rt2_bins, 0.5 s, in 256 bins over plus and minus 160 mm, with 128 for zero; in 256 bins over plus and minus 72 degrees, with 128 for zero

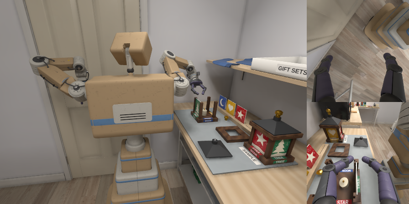R 152 -464 212, -90 6 -43, 6 100 1, 20, tips 0 -19 146, 0 18 147. L 273 332 128, -1 0 -100, -72 -70 1, 126, tips 0 75 146, 0 -74 147. Base. Camera -814 -12 543, 93 -12 -36, -13 -99 -1

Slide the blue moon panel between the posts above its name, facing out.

0 128 129 134 128 127 128 214 128 128 128 128 128 128 127 128 128 128 128 128 0 128 128 128 128 128 128 129 128 128
